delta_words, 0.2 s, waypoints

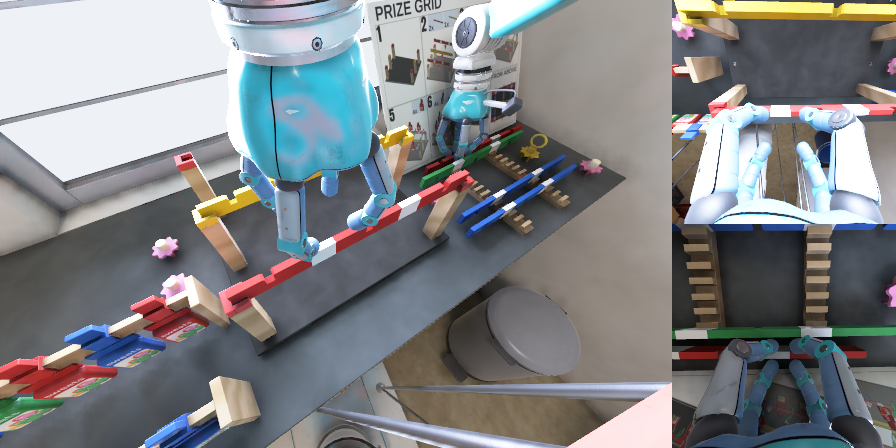R 273 340 449, 13 96 -24, -96 19 23, 22, tips 0 -18 123, 18 0 123, 0 18 123, -18 0 123. L -14 162 131, 4 100 3, 23 -4 97, 48, tips 0 31 123, 31 0 123, 0 -31 123, -31 0 123. Base. Head -20 54. Camera 1119, 0 81 59, 100 0 0

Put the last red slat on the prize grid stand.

R down 4 open 1t500500500i500500500m500501500r500500500 L right 0 close 1t500499500i500500500m500500500r500500500
